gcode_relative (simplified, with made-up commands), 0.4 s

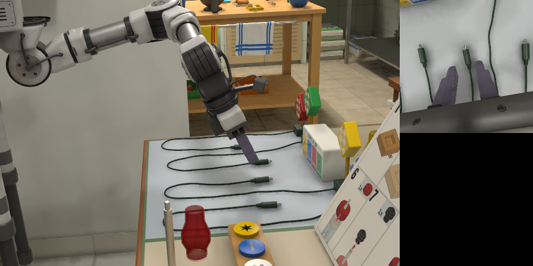R 659 -429 69, 41 -7 -91, -16 -99 1, 28. Camera 283 -1351 496, 26 90 -35, 95 -30 -5

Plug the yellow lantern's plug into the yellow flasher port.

G91 G1 X12.3 Y-2.0 Z-32.5 A0.7 B4.1 C-0.5 S28.0
